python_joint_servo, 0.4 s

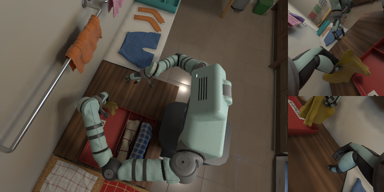R joints 31 46 -23 138 59 -105 75, 461 -168 90, 17 4 -98, 95 25 17, 25, tips 13 20 104, 18 58 106, 3 58 106. L joints 77 38 -43 84 122 -94 -6, 544 33 165, 0 0 -100, 1 100 0, 0, tips 12 -31 105, 17 -43 105, 4 -43 106. Torso joints 202. Base. Camera 314 278 1024, 4 -38 -92, -95 -31 8
right.servo_j([0.541, 0.798, -0.405, 2.402, 1.037, -1.828, 1.312])
right.gripper.move(0.025)
right.move_thumb(0.013, 0.020, 0.104)
right.move_index(0.018, 0.058, 0.106)
right.move_middle(0.003, 0.058, 0.106)
left.servo_j([1.351, 0.669, -0.756, 1.474, 2.132, -1.649, -0.112])
left.gripper.move(0.000)
left.move_thumb(0.012, -0.031, 0.105)
left.move_index(0.017, -0.043, 0.105)
left.move_middle(0.004, -0.043, 0.106)
torso.move(0.202)
base.move(0.000, 0.000, 0.000)

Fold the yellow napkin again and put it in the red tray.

right.servo_j([0.545, 0.795, -0.408, 2.383, 1.034, -1.815, 1.301])
right.gripper.move(0.026)
left.servo_j([1.352, 0.659, -0.756, 1.444, 2.134, -1.652, -0.130])
left.move_thumb(0.018, -0.069, 0.081)
left.move_index(0.016, -0.019, 0.091)
left.move_middle(0.004, -0.029, 0.097)
base.move(-0.002, 0.000, 0.000)
